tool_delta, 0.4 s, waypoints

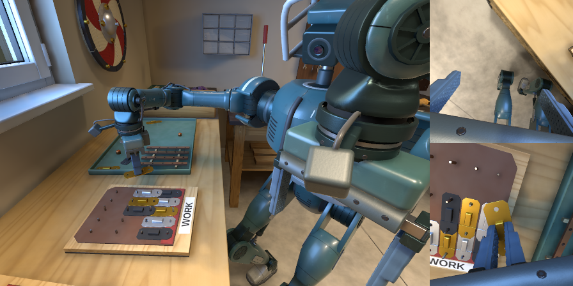R -222 360 520, 1 100 0, -44 0 90, 11. L 125 205 168, 0 100 0, -58 0 82, 110. Base. Camera 455, 1 46 89, 100 -2 0

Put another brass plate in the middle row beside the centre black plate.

R527411509500500534490 L500500500500500500500 B500500500
